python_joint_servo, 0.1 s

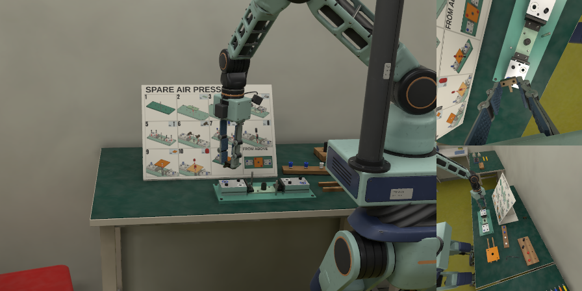R joints -85 45 -45 109 46 45 71, 326 367 109, 0 1 -100, -83 -55 -1, 35. Torso joints 357. Base. Camera -1107 630 649, 93 -15 -33, -15 -99 3
arm.servo_j([-1.486, 0.787, -0.777, 1.901, 0.796, 0.783, 1.241])
arm.gripper.move(0.035)
torso.move(0.357)
base.move(0.000, 0.000, 0.000)

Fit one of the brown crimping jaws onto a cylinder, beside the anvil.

arm.servo_j([-1.498, 0.730, -0.833, 2.067, 0.846, 0.729, 1.341])
arm.gripper.move(0.001)
